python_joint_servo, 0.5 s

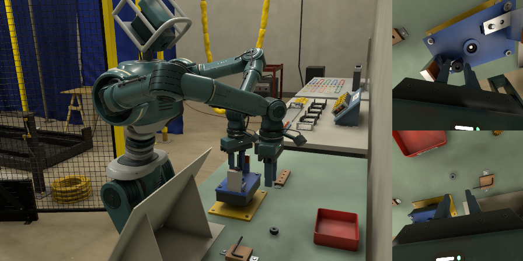R joints 109 29 -122 82 -70 70 -134, 533 -172 1008, 1 0 -100, 0 -100 0, 37. L joints 106 15 -123 113 94 -58 57, 357 40 939, 0 1 -100, -57 -82 -1, 32. Torso joints 454. Base. Camera 755 -1127 1434, -41 87 -27, 91 42 -3
right.servo_j([1.900, 0.499, -2.137, 1.439, -1.215, 1.225, -2.341])
right.gripper.move(0.037)
left.servo_j([1.858, 0.266, -2.149, 1.973, 1.649, -1.015, 0.995])
left.gripper.move(0.032)
torso.move(0.454)
base.move(0.000, 0.000, 0.000)

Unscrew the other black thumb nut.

right.servo_j([1.897, 0.498, -2.138, 1.438, -1.217, 1.221, -2.341])
left.servo_j([1.826, 0.285, -2.123, 1.970, 1.629, -1.042, -0.180])
torso.move(0.456)
